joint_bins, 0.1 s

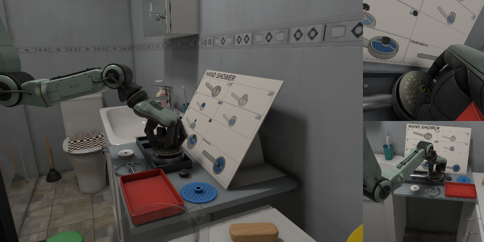R joints -1 10 93 -5 -63 8, 665 13 51, 5 0 -100, 99 -11 5, 7, tips 23 37 128, 24 72 131, 8 54 76, -13 52 68. Torso joints 757. Base. Camera 826 -662 342, -16 95 -28, 99 16 -2

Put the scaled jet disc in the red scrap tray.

133 130 134 132 120 122 0 128 128 128 128 129 129 128 128 128 128 128 128 128 128 128 128
